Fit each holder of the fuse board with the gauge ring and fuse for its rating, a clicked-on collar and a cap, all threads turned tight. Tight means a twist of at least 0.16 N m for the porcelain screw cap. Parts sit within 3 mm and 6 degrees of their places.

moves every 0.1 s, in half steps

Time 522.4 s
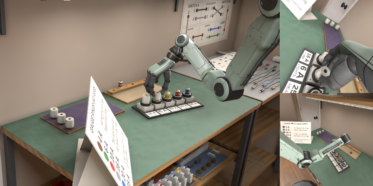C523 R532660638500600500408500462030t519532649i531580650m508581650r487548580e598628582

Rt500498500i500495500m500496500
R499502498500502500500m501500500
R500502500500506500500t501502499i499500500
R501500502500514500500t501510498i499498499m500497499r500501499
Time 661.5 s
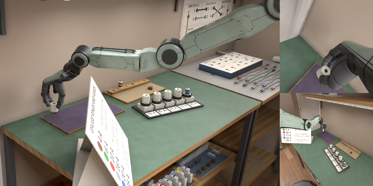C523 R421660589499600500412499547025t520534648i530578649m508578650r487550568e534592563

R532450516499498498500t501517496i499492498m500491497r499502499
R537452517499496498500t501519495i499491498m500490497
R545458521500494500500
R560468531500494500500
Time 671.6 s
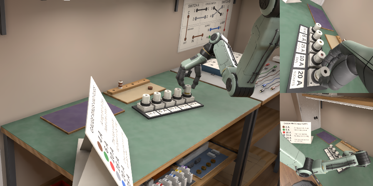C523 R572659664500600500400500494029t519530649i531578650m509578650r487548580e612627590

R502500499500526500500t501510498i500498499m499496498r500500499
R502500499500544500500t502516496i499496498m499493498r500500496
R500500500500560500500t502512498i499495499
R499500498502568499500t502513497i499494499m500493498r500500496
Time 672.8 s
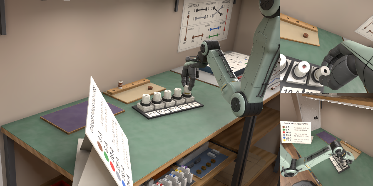C523 R572659664499600500479500598025t519533649i531578650m509577650r487550569e612635562

R498500501500568497500r500502498
R500500500499568498500
R500500500500568500500
R498500501500568500500
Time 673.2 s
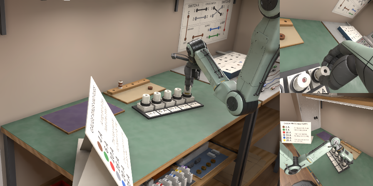C523 R572659664500600501532500595025t519533649i531578650m509577650r486552567e608634564

R500500500499568498500
R500500500499568498500
R501500502499566498500
R501498502500542500500
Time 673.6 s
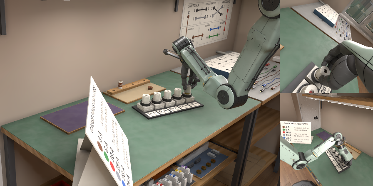C523 R572659664500600501573499569025t519533649i531578650m509577650r486552567e600632572

hold
hold
Rt501515496i499493498m499493497
R501500502497496500500t500506499i500497499m500497499
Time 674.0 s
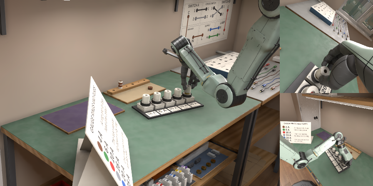C523 R572659664500600501574499567026t519533649i531578650m508577650r486552567e598631574

R500500500497492500500t499500500i500501500m500501500
R500498500500484500500t500499500
R500500500500462500500i500501500m500501500
R500502500500440500500t500500499i500501500m500501500
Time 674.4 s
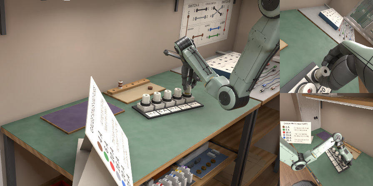C523 R572659664501600500558500581029t520531649i531579650m508579650r486552567e601632571

R502500499501430502500t500498500i500503500m500503500
R502500499501428502500t500496500i500504500m500506500r500499503
R500500500500430500500r500498506
R498500501500430500500t500499500m500503500r500499506
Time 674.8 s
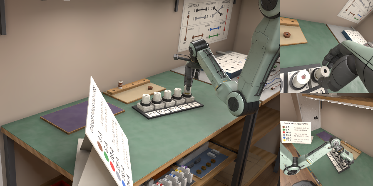C523 R572659664501600500507500600037t520527649i531583650m508584650r487550571e609635563

R500500500500430503500t500501500r500499507
R500500500500432503500m500499500r500499506
R500500500501434502500r500498505
R500500500501434502500r500499503
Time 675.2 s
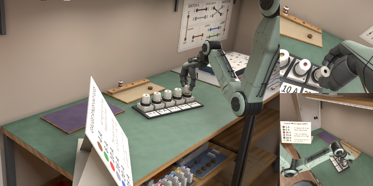C523 R572659664500600501457500590036t520528649i531583650m508584650r487549579e612635563

R500500500498432501500
R500500500498430501500
R500500500498430501500
R500500500498430501500
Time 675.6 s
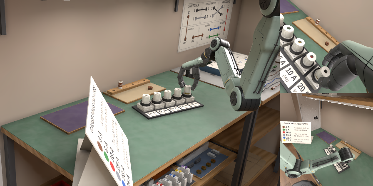C523 R572659664500600500416500555036t520528649i531583650m508583650r487549579e613633571

R500500500500430500500
R500500500500430500500
R500500500497430500500
R501498502497432500500
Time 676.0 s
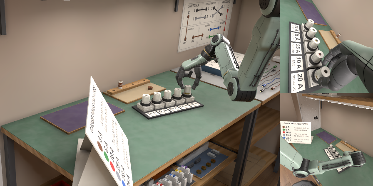C523 R572659664500600501400500504036t520528649i531583650m508583650r487549579e613629585

R501498502498454501500
hold
R500500497499498498500
hold
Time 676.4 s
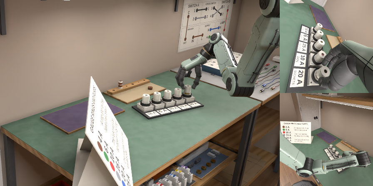C523 R572659664500600500401500490036t520528649i531583650m508583650r487549579e612626591

Rt500501500i500499500m500498500
Rt500505500i500495500m500495500
Rt500505500m500494500
Rt500505500i500495500m500494500
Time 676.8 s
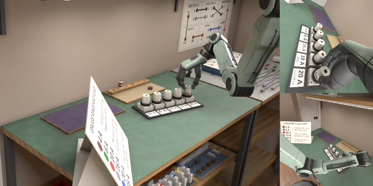C523 R572659664500600500401500490029t520531649i531579650m508579650r487549579e612626591

R499500498500502500500t499500500i499495500m500499500
Rt500506498i499497499m500497498
R500500500500504500500t501514496i499495498m499494497r500500497
R500500500500514500500t502519495i499494498m499492497r500500496
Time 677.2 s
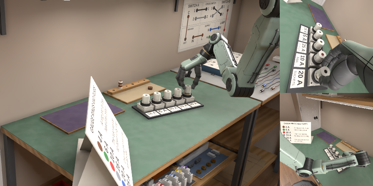C523 R572659664500600500400500493027t519532648i531577650m508578650r487549578e612627590

R500500500500524500500
R500498500500540500500t502517496i499493498r500500497
R500498500500558500500t502516496m500492497r500500497
R500500500501566502500t502517496m500491497r500500497
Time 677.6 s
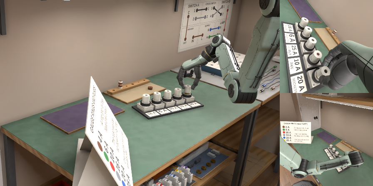C523 R572660664500600499404500529026t519533648i531577650m508578650r487549574e613630582

R500500500503568500500t502519495i499492498r500501497
R500498500502568499500r500501497
R498500501500568500500r500501497
R498500501500568500500m500490496r500501497
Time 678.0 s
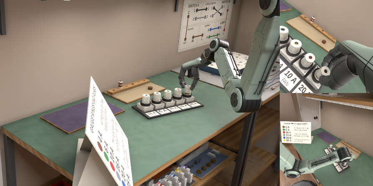C523 R572660664499600500432500573025t519533648i531577650m508578650r487550570e613634569

R500498500502568499500
R500500500502566499500
R500500500500566500500r500501499
R500498500500566500500
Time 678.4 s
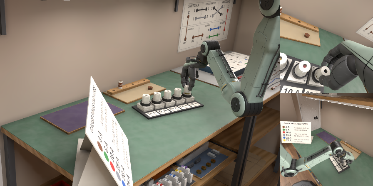C523 R572660664500600500477500597025t519533648i531577650m508578650r487551568e612635562

R500500500502564499500
R501500502502566499500
R501498502500568500500
R501500502499568498500
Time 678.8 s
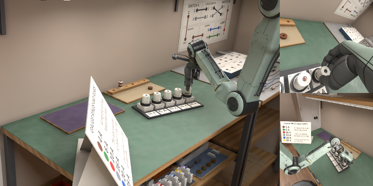C523 R572660664500600501528500596025t519533648i531577650m508578650r487551568e608635563

R501500502499568498500
R501498502500568500500t504519495
R503498500500568500500
R502498499499550498500
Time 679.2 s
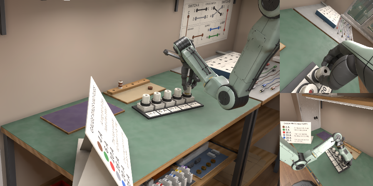C523 R572660664500600501571499571025t520533649i531577650m508578650r487551568e600632571

R501498502499522498500
hold
hold
Rt502513497i499494498m499494498
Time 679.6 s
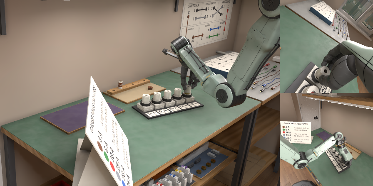C523 R572660664500600501575499567025t520533649i531577650m508578650r487551568e598631574

R501498502498496501500t500504499i500498499m500498499
R503498500498492501500t500499500i500501500m500501500
R502498499500484500500
R500500500500462500500i500501500m500501500
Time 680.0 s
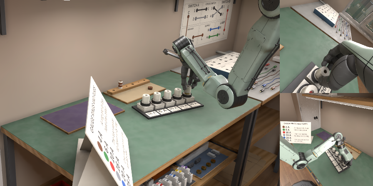C523 R572659664500600500567500574029t520530649i532578650m508579650r487551568e599631573

R500500500500440500500t499500500i500501500m500501500
R502500499500430500500t499497500i500503500m500504500
R502500499500428500500t499496500i500504500
R500500500501428502500t500497500
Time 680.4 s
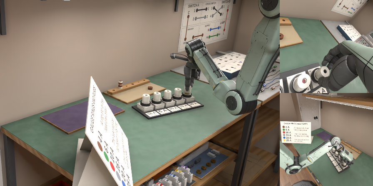C523 R572659664501600500521500598036t519528649i532582650m508583650r487551568e607634565

R500502500501430502500t500500499i500502500m500502500r500498505
R499502498501430502500t500501500i499501500m500501500r500497508
R499500498501432502500i499501500r500497508
R502500499498432501500r500499507
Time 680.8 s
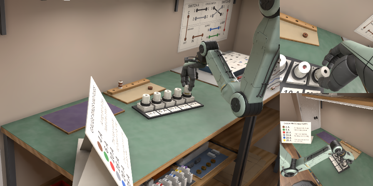C523 R572660664501600500468500595036t520528649i531583650m508584650r487548576e612635562

R502500499498432501500
R500500500501432502500
R498500501501432502500
R500500500498430501500r500500501
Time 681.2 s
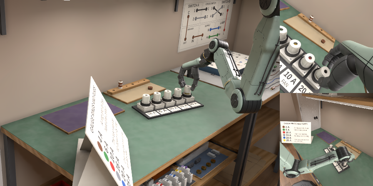C523 R572660664500600501425499566036t520528649i531584650m508584650r487548579e613634568

R501500502498430501500
R501500502498430501500
R500500500497430500500
R500500500499430498500
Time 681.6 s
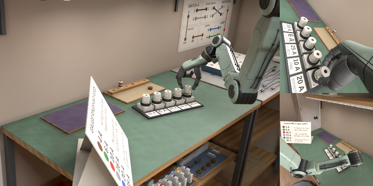C523 R572660664500600501401500517036t520528649i531584650m508584650r487548580e613630581

R500498500500432500500
R500498500498454501500
R500500500497482500500
hold
